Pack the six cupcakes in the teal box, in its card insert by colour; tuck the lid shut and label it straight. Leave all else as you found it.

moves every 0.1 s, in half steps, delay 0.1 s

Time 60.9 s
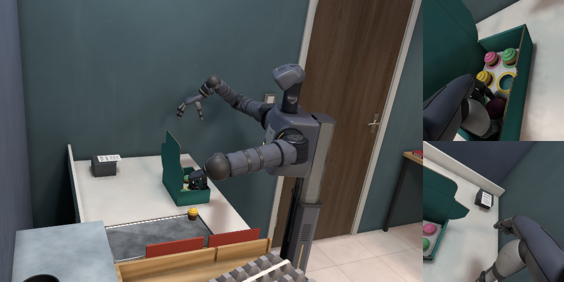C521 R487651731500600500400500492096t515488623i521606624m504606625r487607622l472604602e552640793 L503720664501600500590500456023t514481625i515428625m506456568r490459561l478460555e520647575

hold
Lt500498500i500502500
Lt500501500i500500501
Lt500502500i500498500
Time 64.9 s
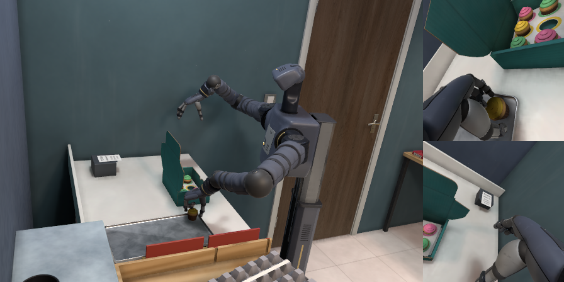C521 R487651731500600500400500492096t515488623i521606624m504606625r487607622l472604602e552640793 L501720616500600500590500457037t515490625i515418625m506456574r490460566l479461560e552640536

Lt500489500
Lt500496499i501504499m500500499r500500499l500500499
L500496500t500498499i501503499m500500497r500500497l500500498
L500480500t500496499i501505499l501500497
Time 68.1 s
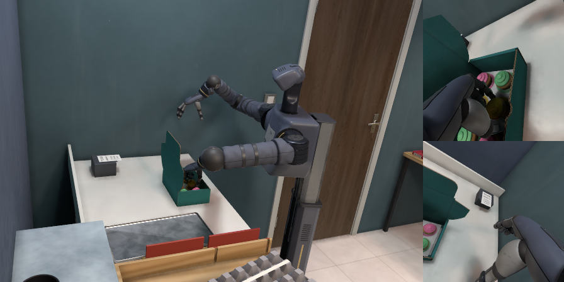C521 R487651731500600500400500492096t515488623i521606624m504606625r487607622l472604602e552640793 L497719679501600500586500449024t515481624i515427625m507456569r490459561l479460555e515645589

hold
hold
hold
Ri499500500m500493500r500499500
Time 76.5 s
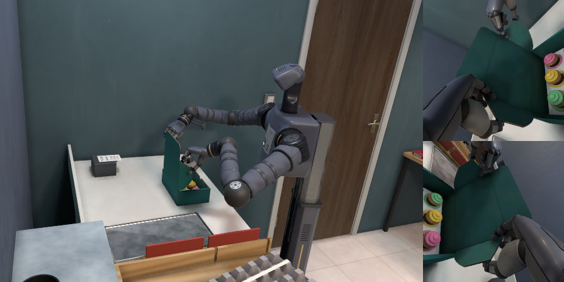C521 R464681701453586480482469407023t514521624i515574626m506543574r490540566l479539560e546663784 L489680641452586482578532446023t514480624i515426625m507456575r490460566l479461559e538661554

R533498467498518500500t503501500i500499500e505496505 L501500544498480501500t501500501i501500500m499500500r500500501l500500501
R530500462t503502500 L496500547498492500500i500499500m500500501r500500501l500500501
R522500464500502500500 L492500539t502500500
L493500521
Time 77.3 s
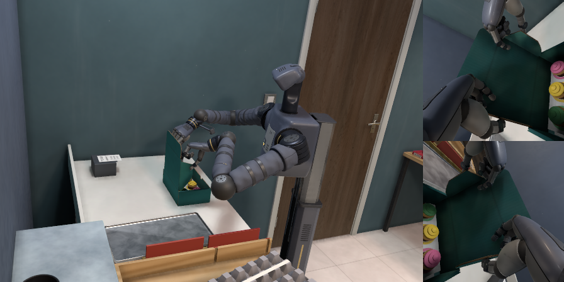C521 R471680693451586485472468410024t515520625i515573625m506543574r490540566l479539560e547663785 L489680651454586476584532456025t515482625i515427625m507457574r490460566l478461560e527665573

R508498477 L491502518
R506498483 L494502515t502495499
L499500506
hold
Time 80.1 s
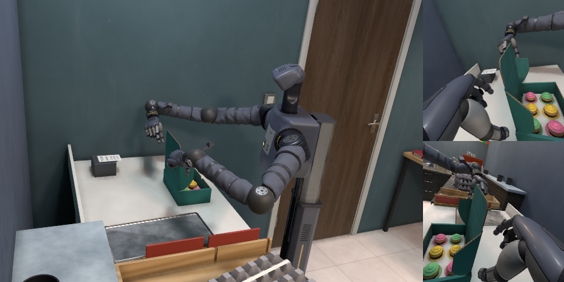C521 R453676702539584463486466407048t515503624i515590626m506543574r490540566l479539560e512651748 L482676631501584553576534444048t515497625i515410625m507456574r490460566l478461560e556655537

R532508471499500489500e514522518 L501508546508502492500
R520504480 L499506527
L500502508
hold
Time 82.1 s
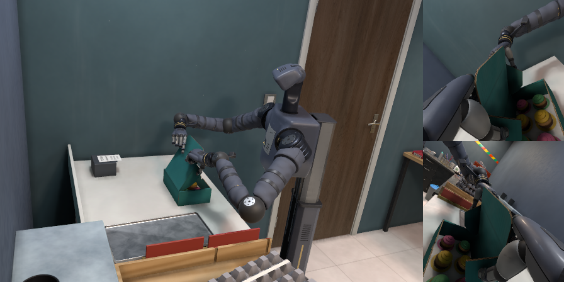C521 R482686694506584447505446416048t515504625i515590626m506543574r490540566l479539560e541672775 L497686658466584542556554437048t515496624i515410625m506456574r490460566l478461560e552671547

R520538511 L521538507499500504500t499498501
R518538511 L519538505
R514538512 L518538501t500499500m501500500
R512536511t501501500m500499500 L516536500t501499500
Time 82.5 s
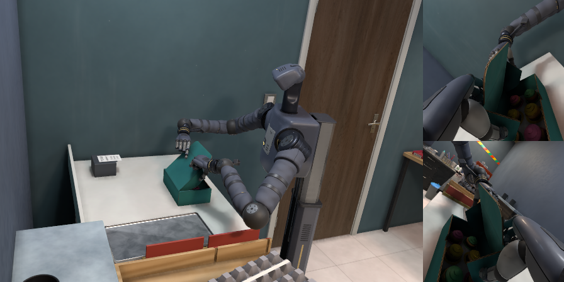C521 R486694696504584446506446416048t513504624i515590626m506544574r490540566l479539560e548674778 L502694659464584541554555436047t513495625i515410625m506456574r490460566l479461560e557678548

R508532508 L513534499
R505520505t502500500 L508520500t502500500
L502508500
Rt503500500 Lt503501500
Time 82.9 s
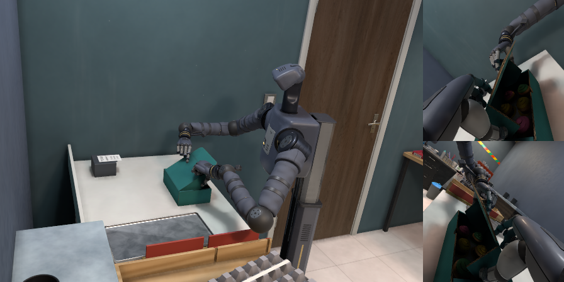C521 R488699698504584446506446416047t513505624i515590626m506543574r490540566l479539560e551676779 L504699659464584541554555436048t513496624i515409625m507456574r490460566l478461560e561682548

Rt503500500
Rt503500500 Lt503500500
Rt503499500i500501500 Lt503501500
R500498500508496502500t502496500i500503500 L500498500493502496500t503503500i500497500
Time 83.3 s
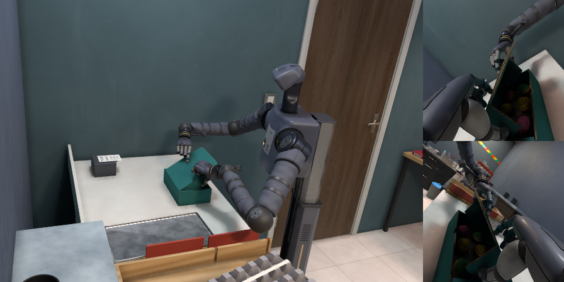C521 R488699698504584446506446416048t515504624i515590626m506543574r490540566l479539560e551676779 L504699659464584541554555436049t515497624i515409625m507456574r490460566l478461560e561682549

R500496502519492505500 L500496498482506489500t502504500
R499496504533488506500t501497500 L502496499470512480500e427434502
R501498504547484510500 L504498499459518473500t500502500
R503504505555480512500t499500500 L504504499454522470500t499500500
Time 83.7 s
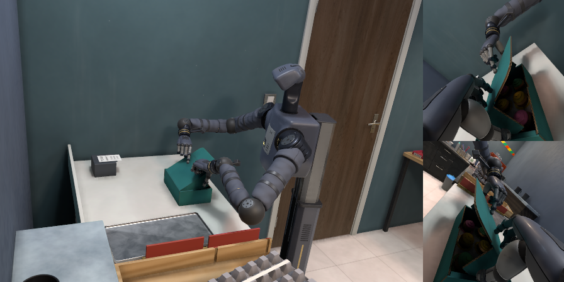C521 R488699699504593463515463408054t517500624i515594625m506543574r490540566l479539560e547673779 L505699659476593528555537425054t517500624i515406625m507456574r490460566l479461560e552674549

R507512504557478512500 L505512503453522467500
R508518502549482510500 L507516504458518471500t499499500i500502500
R506520501537488507500i500497500 L507516504467514477500i500503501
R504514499524492504500 L509502515476512490500
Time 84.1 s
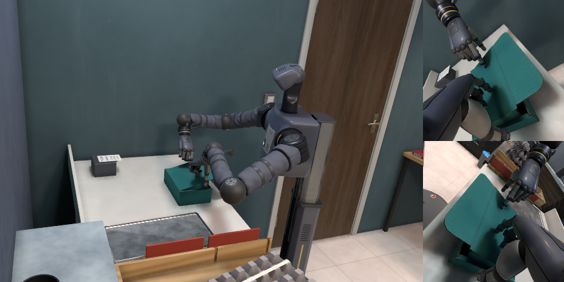C521 R489702701498600501530501405054t516500624i515595625m506543574r490540566l479539560e537667775 L507702658499600498546499411054t515500624i515406625m507456574r490460566l478461560e534660557

Ri501497500 L511480532481510503500
Ri501497501 L517470556480512513500
Ri501497501 L525472581475516518500i500499499
R494494499 L529476596470516519500
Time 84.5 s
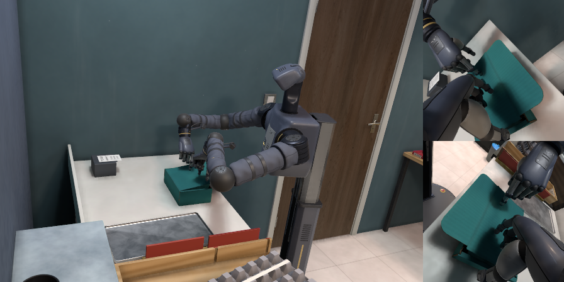C521 R489703701497600508532509406053t515500624i515593625m506543574r490540566l479539560e535666773 L510698666495598482539485409053t515500624i515408626m507456574r490460566l478461560e525655570

R481484493 L532480601470518521500i500499500
R464484472505500497500e459490465 L532490593474518520500e470460643
R447496447510502494500 L531504580477514517500
R437506430513504491500i500501500 L524522553484510513500
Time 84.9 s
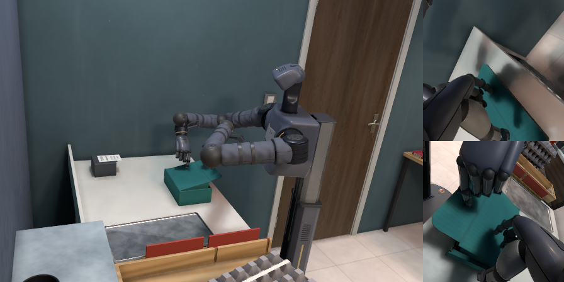C521 R484701698498599510532510406052t515500624i515591626m506543574r490540566l479539560e530665769 L516695686477590463530470409053t515500624i515407626m507456574r490460566l478461560e514647601

R434512425515504489500i500502499 L514536524e506522541
R436514426515504489500 L507532506e506532508
R440514427515506489500 Li501499499
R458520446512504493500 Li501499499
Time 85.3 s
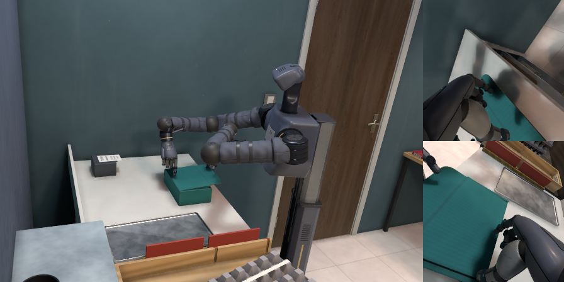C521 R470703682508598521530517406053t515500624i515593625m506543574r490540566l479539560e515663748 L518701691472587459529467410053t515500624i515407626m507456574r490460566l479461560e514649613

R482528475
R497526495502500500500
hold
hold
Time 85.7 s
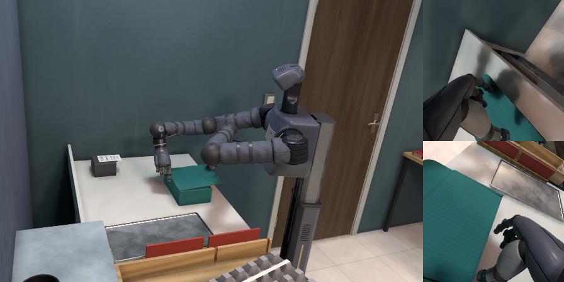C521 R466708677511596525530521407053t515500624i515593625m506543574r490540566l479539560e511662735 L518701691472587459529467410053t515500624i515407625m507456574r490460566l478461560e515650612

hold
Li500499501
hold
R501502502
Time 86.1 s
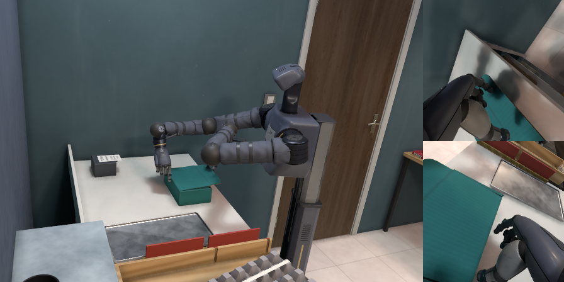C521 R466708677511596525530521407053t515500624i515593625m506543574r490540566l479539560e511662735 L518701691472587460529467410054t515500624i515406625m507456574r490460566l478461560e515650612

R507508504
R511514505 L500504500
R511516505 L502516500e507528504
R506514501 L502528500e512548501
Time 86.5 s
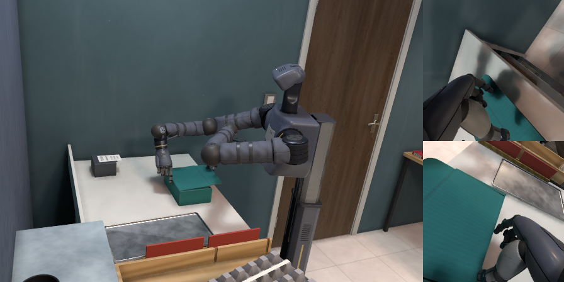C521 R468710678511596525530521407053t515500624i515593625m506543574r490540566l479539560e512663737 L518701691472587460529467410054t515500624i515407626m507456574r490460566l478461560e515650612

R502508500 L502534500i500500499e512544501
Ri500500501 L502536500e513542499
L500538500e515546498
Rt500502501 L496540499e515540498
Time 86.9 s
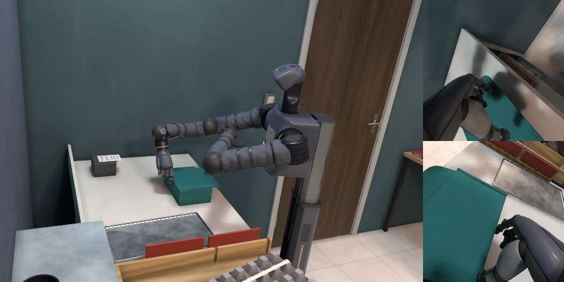C521 R468711678510596525530521407054t515499624i515593625m506543574r490540566l479539560e512664737 L519708692472587460529468410053t515500624i513408625m507456574r490460566l478461560e517659612

L495542497i502498500e516540496
Rt500503501i500501500 L495542497i502497500e518544494
Ri500499500 L491542494
Rt501511501i501491501m500500498r500500498l500500498 L484536492i502497501e502504492
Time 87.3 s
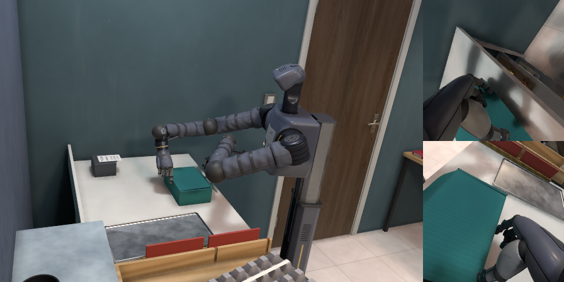C521 R468711678510596525530521407054t515499625i515593626m506543574r490540566l479539560e512664737 L519714692472587461528468409053t515500624i514408625m507456574r490460566l478461560e521668611

Rt501521500i501481500m500500497r500500497 L474516489e494488490
Rt501527499i502475499m500500497l500500497 L470494488e492484490
Rt501525499i502482499m500500497r500500497 L469482486496500501500
Rt501516500i501495500m500500497r500500497l501500498 L470474486495502503500i499500500
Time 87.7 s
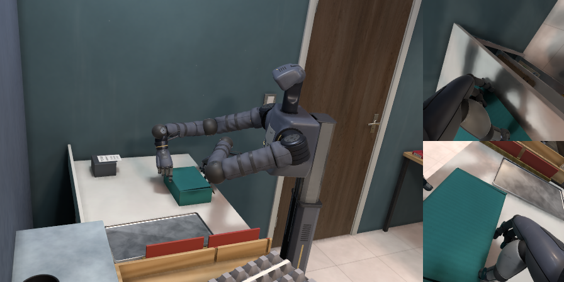C521 R468710678510596526529522407040t514505625i515577626m506543571r490540563l479539557e512664737 L515717690472587460527467410055t515500624i519404626m507456574r490460566l478461560e520668609

Rt502508500i501503500m500500497r500500497l501501498 L476468490499506506500i498502500
Rt502503500i501506500m500500497r500500497l501501498 L482464491505506505500t497495500i496503500m500500499r500500499l500500499
Rt502500500i501508500m500500497r500500497l500500498 L484462492514504502500i496504500m500500497r500500497l500500497
Rt501498500i501509500r500501498l500500498 L484462492521500497500l501500497
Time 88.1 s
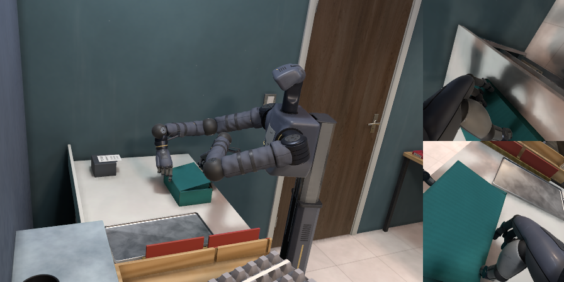C521 R468710678509596526529522407038t514508625i514579626m506543567r491540560l479540554e512664737 L512710689469587462524469408053t520499624i517406626m507456574r490460566l478461559e519664607

Rt501497500i501510500m500501499 L482464491526496494500i499503500m500500497r500500497
Rt501496500i501510500m500501501r499501501l500500501 L480464491527492492500t495500500m500500498r500499498l501499498
Ri501509500m500500503r499501502l500500502 L478466490527490492500t495501500
Rt501496500i501510500m500500504r500500503l500500503 L478466490525490492500t496502500r500499500l500499500
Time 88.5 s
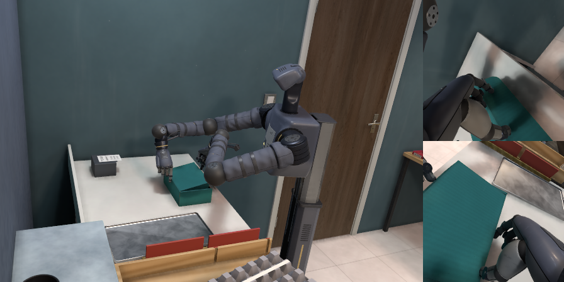C521 R468710678510596526529522407043t514506625i514583626m506544566r490541559l479540554e512664737 L509702688474594479527486405049t518496624i517408626m507456570r490460562l479460556e519665598

Rr500500503 L480470489523488491500t498504500i498498499m500500504r500500504l500501503
Rm500500502l500499502 L484476492518488492500t499503500r500501503
Rm500500502r500500502 L483490494513490491500r500500502l500501503
Rt500499500l500500501 L484506496508492492500r500500501
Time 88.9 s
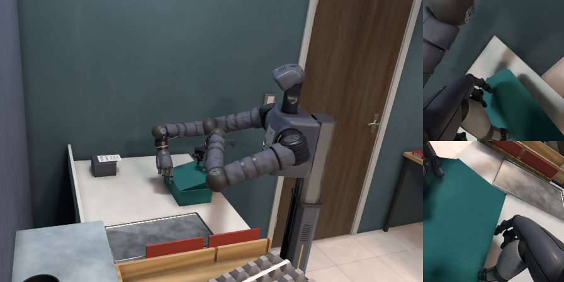C521 R468711677510596526530522407050t515502624i515590626m506544570r490541562l478540557e512664737 L506697686481598492534499406053t515499624i515407625m507456573r490460565l479461559e521666590

Rl501500501 L490520499501496502500
Ri500502499m500500501r500500501 L498524501495498511500
L505522503492500516500
L507520504492500515500
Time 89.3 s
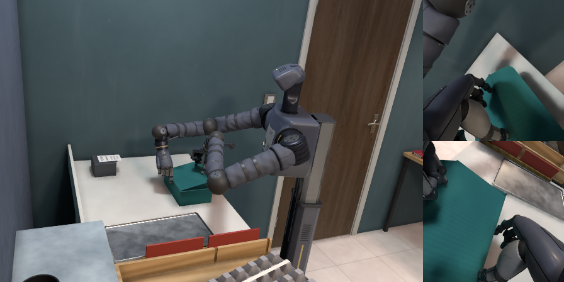C521 R468711677510596526530522407051t515502624i515591626m506544572r490541564l479539558e512664737 L504700686480598492537500407053t515500624i515406625m507456574r490460566l478461560e523669588

L507520504497500505500i501501501
Rm500500501l500500501 L509520504503500495500
L511520505506500483500e506510493
L509518506507500479500e506508491
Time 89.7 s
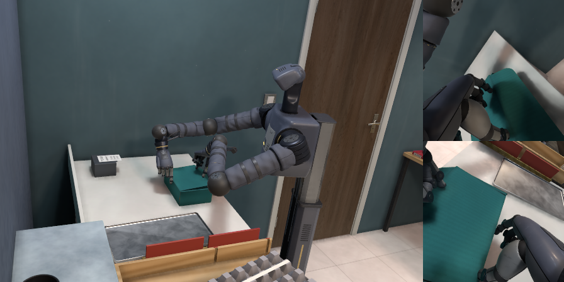C521 R468711677510596526530522407051t515502624i515592625m506544572r490541564l479539558e512664737 L506704686476597490537500407053t515500624i515406625m507456574r490460566l478461560e524671589

Rr500500501 L503512503505500487500i501501500e506506493
hold
hold
Lt501500500
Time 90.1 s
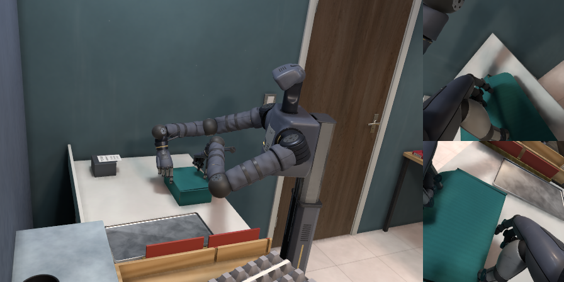C521 R468711677510596526530522407051t515502624i515592625m506544573r490541565l479539559e512664737 L508707687485599494537500407053t514499624i516407626m507456574r490460566l478461560e525672588

Li499500500
hold
L498502501
L498504501
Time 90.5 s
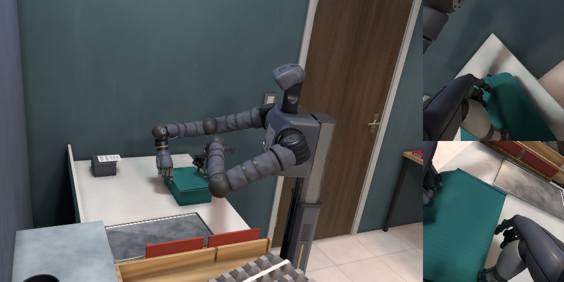C521 R468711677510596526530522407051t515502624i515592625m506544573r490541565l479539559e512664737 L508707687485599494537500407053t514499624i515407626m507456574r490460566l478461560e525672588

Lt501500500
Li500499500
hold
hold
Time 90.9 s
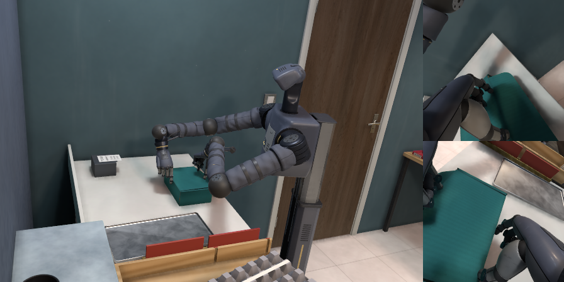C521 R468711677510596526530522407051t515502624i515592625m506544573r490541565l479539559e512664737 L508707687485599494537500407053t515500624i515407626m507456574r490460566l478461560e525672588

L504490501496502501500
L512470503490504506500t501500500i500499499
L528462511481506512500
L546472520469510515500i500501500
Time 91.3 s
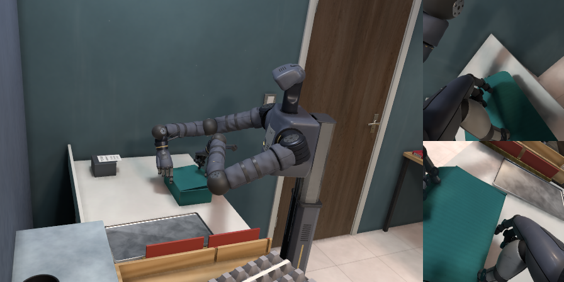C521 R468711677510596526530522407052t515501624i515592625m506544573r490541565l479539559e512664737 L509703687482598489535496406054t515500624i515406625m507456574r490460566l478461560e523670590

L555494528463510517500
L554518532461510517500
L544534528464506513500
L532540521471502509500
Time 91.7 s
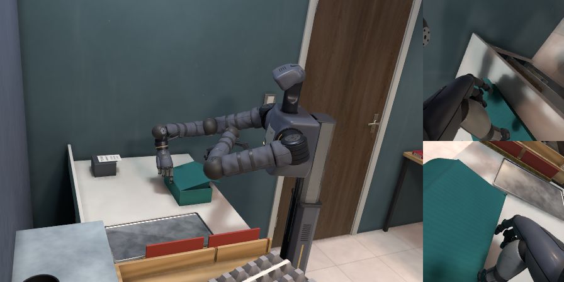C521 R468711677510596526530522407052t515501624i515592625m506544573r490541565l479539559e512664737 L519702692470590468530477407053t515500624i515407625m507456574r490460566l478461560e518663608

L518530511482500506500
L505514503
hold
hold
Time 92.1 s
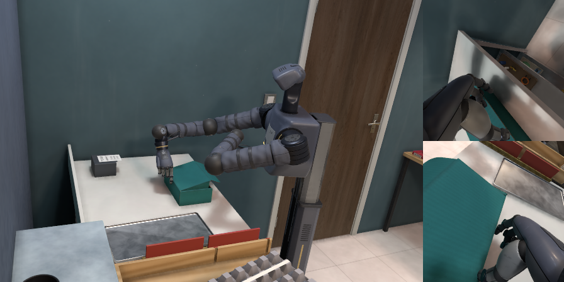C521 R468711677510596526530522407052t515501624i515592625m506544573r490541565l479539559e512664737 L524708694465583456531466411053t516500624i515407625m507456574r490460566l478461560e519663619

L498498500
L492492498
L484486496502498500500
L477488492
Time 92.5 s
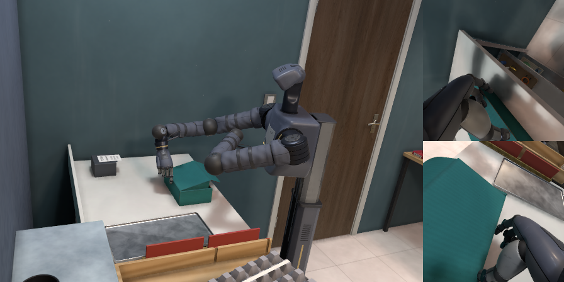C521 R468711677510596526530522407052t515501624i515592625m506544573r490541565l479539559e512664737 L523707693466583456531466411053t516500624i515407625m507456574r490460566l478461560e519663618

L470494488
L466498487
L464498487
L465496485i499500500
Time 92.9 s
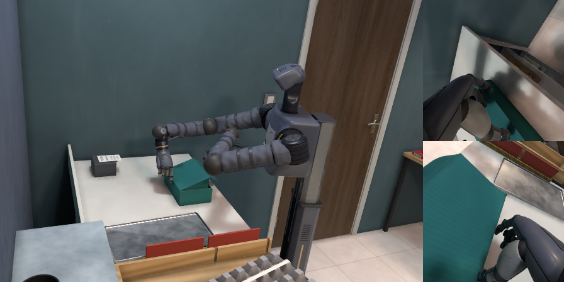C521 R468711677510596526530522407052t515501624i515592625m506544573r490541565l479539559e512664737 L518705691466583457531467411053t516500624i516407625m507456574r490460566l478461560e518661614

L465496485e493486480
L466496487i499500500
L469496490t499499500
L479496493
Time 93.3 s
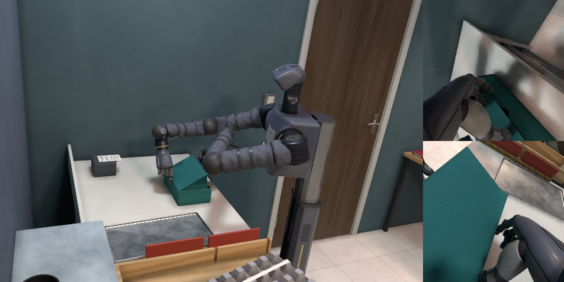C521 R468711677510596526530522407053t513500624i514592625m506544573r490541565l479539559e512664737 L511704688466583456531466411055t516502624i516407626m507456574r490460566l478461560e517659610

Li498499499
Lt498497500
Lt497496501
L494502499502502500500i497498500
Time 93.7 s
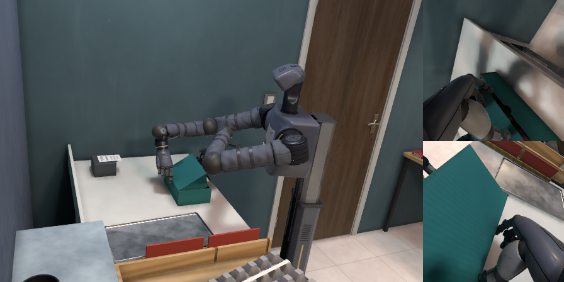C521 R468711677510596526529522407054t513499624i514592625m506544573r490541565l479539559e512664737 L510703688466583455532465412055t516502624i516408625m507456574r490460566l478461560e517658610

L496498493507508498500
L495492486514514493500t498495501i498498500
L491488487525510490500t497495500
L488488489534500490500
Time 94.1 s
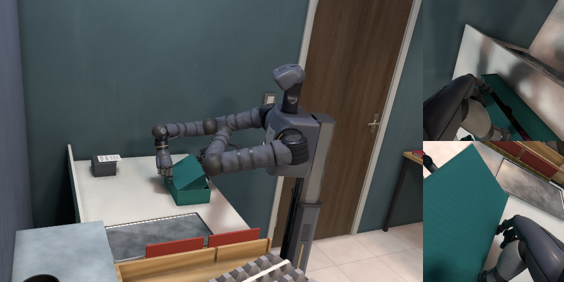C521 R468711678510596525529522407054t513499624i513592625m506544573r490541565l479539559e512664737 L509702687467587463525470408055t516501625i514406625m507456574r490460566l478461560e517659606

L486488490535494490500
L485488492535490492500
L485492494531486493500t496497500i501501500
L485496494524488494500
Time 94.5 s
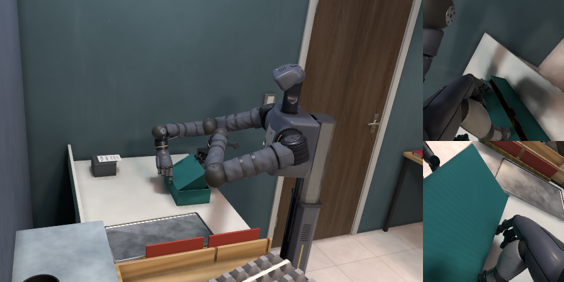C521 R468711678510596525529522407054t513499624i513592625m506544573r490541565l479539559e512664737 L508699686474595484530492405053t517499625i514405625m507456574r490460566l478461560e520664593

L489506495516492496500i501501500
L490516498506494500500t495498500i500501500
L492522498i500501500
L494522499500498502500
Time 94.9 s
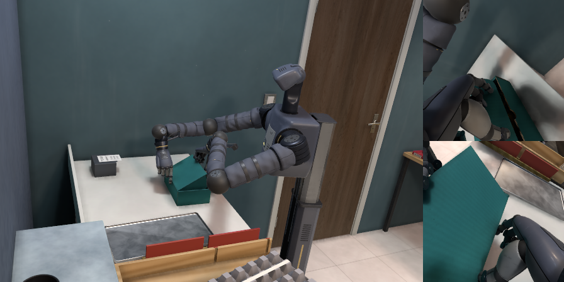C521 R468711678510596525529521407054t513499624i513592625m506544573r490541565l479539559e512664737 L507700686477597491535500406052t516499625i516407626m507456574r490460566l478461560e522668588

L498522500
L502524500500500498500
L502524500502500490500r500500501
L500522500503500486500t496499500i499500500
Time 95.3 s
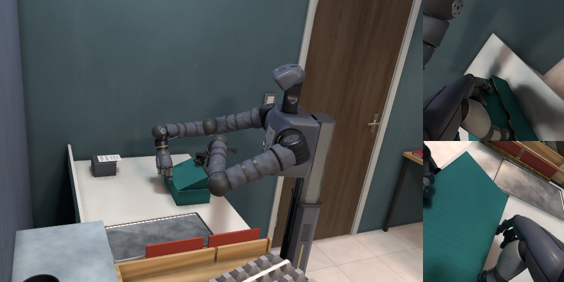C521 R468711678510596525529521407054t514499624i513592625m506544573r490541565l479539559e512664737 L508705686478597492535500406052t515499625i515407625m507456574r490460566l478461560e524671588

L496514499504498491500m499501501
Lt496500499
L494506499
L494504499499500498500t497500499
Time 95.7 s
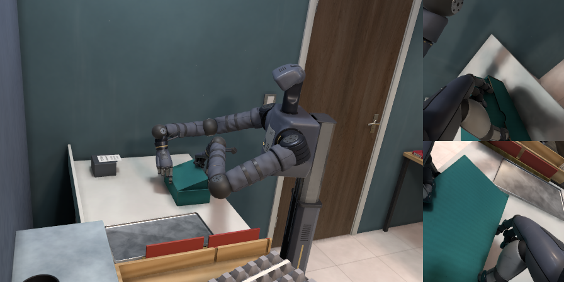C521 R468711678510596525529521407054t514499624i513592625m506544573r490541565l479539559e512664737 L509707686483598494535501406052t514499624i515407625m505457575r490460567l478461560e525672587

hold
Lm501499500r500500499
L496504499t497503500i500497500
Rt501502501i502501501 L496504499502500490500t498504500
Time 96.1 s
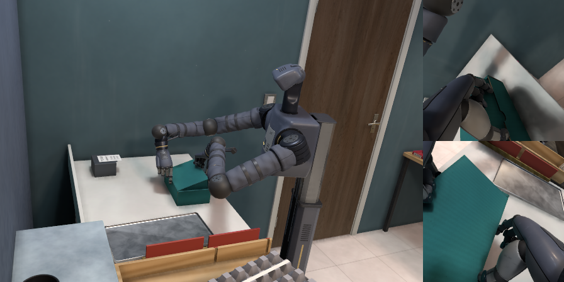C521 R468711678510596525529521407054t514499624i513592625m506544573r490541565l479539559e512664737 L509707686484598494535500406052t514499624i515407625m506457574r490460566l478461560e525672587

Rt501500500i502503500m500500501 L498504500507500479500
Rt501499500i502504500r500499501l500500501 L500504498510500469500t499503500
L500506498511500464500t502501500
Ri502504500 L500506500510500468500t503500500
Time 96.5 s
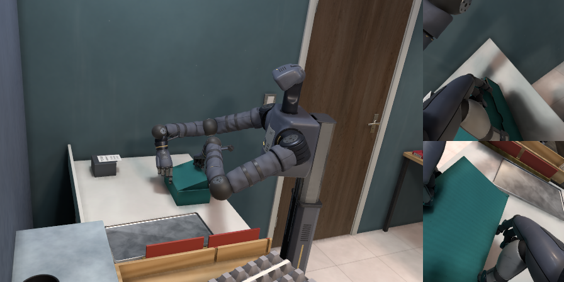C521 R468711678510596525529521407055t514499624i513593625m506544574r490540566l479539559e512664737 L510707687500600500534500406058t512503624i515404625m506457574r490460566l478461560e526673586

Rt502499500i503505500 L500508500508498475500
L500518500t501499500e505506495
Ri503505500 L500530498
Rt502498501i504505500 L499534498497498503500
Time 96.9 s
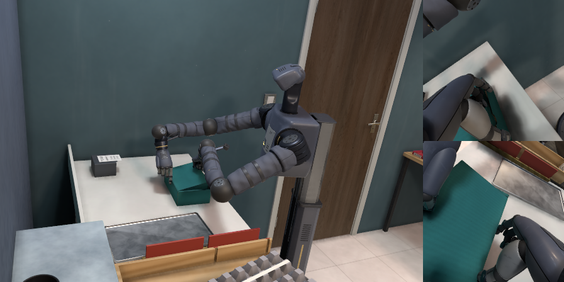C521 R468711678510596525529521407055t515499624i514594626m506544574r490540566l479539560e512664737 L511708688513599505534500406057t515503624i515404625m506456574r490460566l478461560e527675585

Ri504505499 L497536497496494509500r500499501
R498498500i504505499 L496536499495492513500
R496490499t501499500i502503500 L497530497492490516500r500500501
R497490497t500509501i500491502m500500499r500501498l500500498 L499518498495492511500r500501500
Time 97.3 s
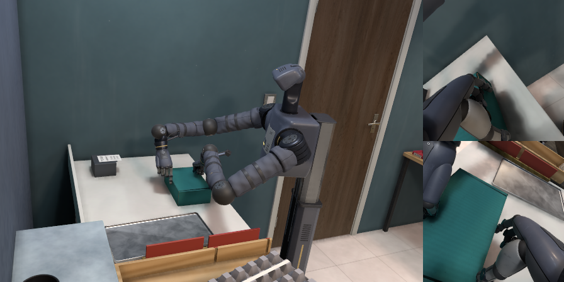C521 R468711678510596525529521407057t516498625i516596625m506544574r490540566l479539560e512664737 L511715687507600503536500407057t515502624i515404625m506456575r490459566l478461560e529678585

R499494498t499519501i499479502m500500497r500500497 L502508500
Rt500528499i500471499r500500497l501500497 Lr500500499
Rt499492498i499509498m500500502r500500502l500500501 Lm500500499
Ri499520498r500500502l500500502
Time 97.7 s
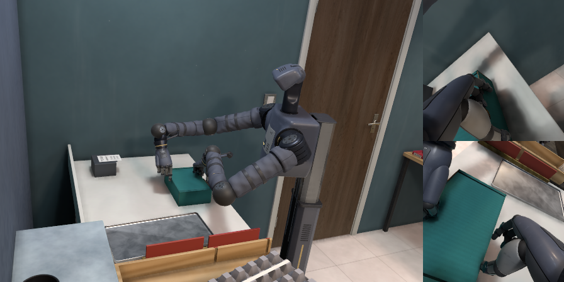C521 R467709677510596525530521407025t516519626i516574627m506544571r490540563l479539557e512663736 L511717687501600502539501408057t515502624i515404625m506456575r490460566l478461560e529679585

Ri499522498l500500502
Rt500492499i500506499r500500501
hold
R496494499498502501500t500507500i500492500 L504504499t500491500i500506500
